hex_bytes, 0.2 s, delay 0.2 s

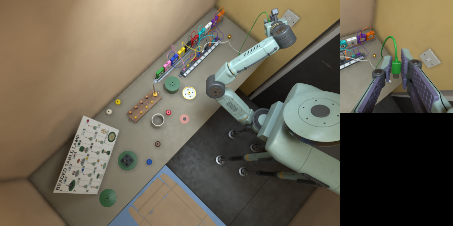R 501 929 685, 12 63 76, 93 -34 14, 16. Base. Camera 1440, 1 97 23, 100 -1 0

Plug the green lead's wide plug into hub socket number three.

74169F73F9A089484AFFF800800800
